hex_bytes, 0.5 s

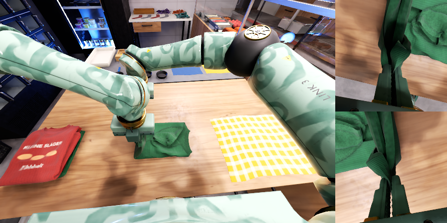R -119 380 328, -10 99 0, -99 -10 -7, 5. L -102 367 165, -9 100 -2, 99 9 8, 3. Base. Head -4 52. Camera 1351, 0 78 62, 100 0 0

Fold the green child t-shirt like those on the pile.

80D59A85573C7FE819F587EDA8B8768D47EE7F8FFF800800800800800
